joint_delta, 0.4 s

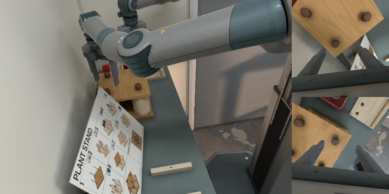R joints 55 51 -61 110 70 -97 114, 556 -308 246, 0 0 -100, -88 -48 0, 100. L joints 72 -6 -77 57 67 -92 -55, 679 -115 247, 1 0 -100, -91 42 -1, 95. Torso joints 912. Base. Camera 434 669 768, 8 -77 -63, -99 -1 -12

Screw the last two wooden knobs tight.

R523564505555552491283500 L494555533651502428800505 B500500500
